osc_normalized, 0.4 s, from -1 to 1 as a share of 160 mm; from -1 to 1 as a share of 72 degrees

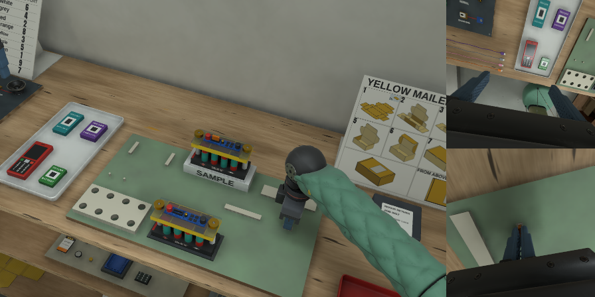R 800 -289 835, 0 0 -100, -100 2 0, 4. L 748 477 1112, 0 0 -100, 0 -100 0, 110. Camera 122 -286 1689, 70 19 -69, 33 -94 7

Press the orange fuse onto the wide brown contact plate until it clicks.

[-0.005, 0.009, 0.147, 0.000, 0.000, 0.000, 1.00, 0.000, 0.000, 0.000, 0.000, 0.000, 0.000, -1.00]
